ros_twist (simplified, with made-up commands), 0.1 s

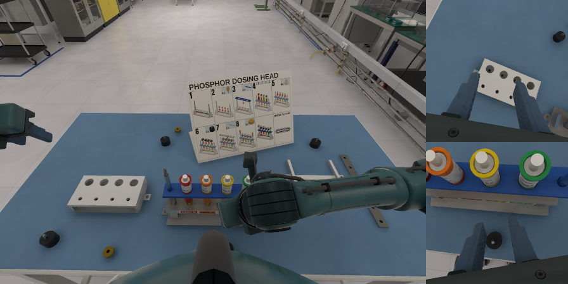R 334 -55 168, 41 12 -90, 28 -96 0, 30. L 433 400 304, 51 8 -86, 17 -99 0, 45. Base. Head 0 45. Camera 111 0 610, 71 0 -70, 0 -100 0

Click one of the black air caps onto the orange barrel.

right_twist: {linear: {x: -0.085, y: 0.045, z: -0.212}, angular: {x: -0.05, y: 0.19, z: 0.14}}
right_gripper: {position: 0.030}
left_twist: {linear: {x: 0.000, y: 0.000, z: 0.000}, angular: {x: 0.00, y: 0.00, z: 0.00}}
left_gripper: {position: 0.045}
cmd_vel: {linear: {x: 0.000, y: 0.000}, angular: {z: 0.00}}
head: {pan: 0.00, tilt: 0.00}
